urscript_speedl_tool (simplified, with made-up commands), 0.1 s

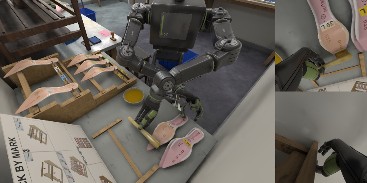R 248 574 345, -25 21 -94, 96 -7 -27, 40, tips 14 20 125, 24 75 125, 6 74 125, -10 40 66, -21 39 60. L 10 536 271, -60 40 -69, -18 -91 -38, 4, tips 13 -40 123, 22 -57 125, 4 -61 125, -14 -62 123, -28 -65 110. Base. Camera 1387, -1 75 67, 100 1 0

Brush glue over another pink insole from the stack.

right: speedl(in_tool([0.000, 0.000, 0.000, 0.00, 0.00, 0.00]), a=5)
right: rq_move(153)
right: set_thumb([0.000, 0.000, 0.000])
right: set_index([0.000, 0.000, 0.000])
right: set_middle([0.000, 0.000, 0.000])
right: set_ring([0.000, 0.000, 0.000])
right: set_little([0.000, 0.000, 0.000])
left: speedl(in_tool([-0.070, -0.012, 0.026, -0.01, 0.03, 0.10]), a=5)
left: rq_move(255)
left: set_thumb([0.000, 0.000, 0.000])
left: set_index([0.000, 0.000, 0.000])
left: set_middle([0.000, 0.000, 0.000])
left: set_ring([0.000, 0.000, 0.000])
left: set_little([0.000, 0.000, 0.000])
set_base([0.000, 0.000, 0.00])
